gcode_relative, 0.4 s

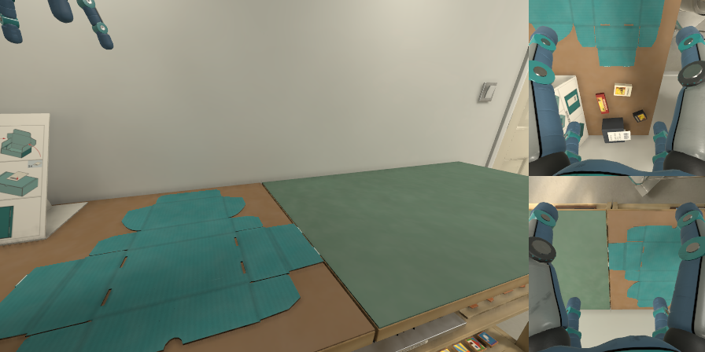R 362 10 388, -1 0 -100, 0 100 0, 126, tips 0 -73 123, 72 0 123, 0 72 123, -72 0 123. L 284 407 371, -1 0 -100, 0 -100 0, 126, tips 0 73 123, 73 0 123, 0 -73 123, -73 0 123. Base. Head 28 19. Camera 165 45 281, 83 45 -33, 47 -88 0

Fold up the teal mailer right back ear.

T1 G91 G1 X-2.8 Y-0.1 Z0.9 A0.0 B-0.2 C0.0 S126.1
T2 G91 G1 X-2.8 Y-0.1 Z0.7 A0.0 B-0.2 C0.0 S126.1
M100 (base) 2.5 -2.8 4.6
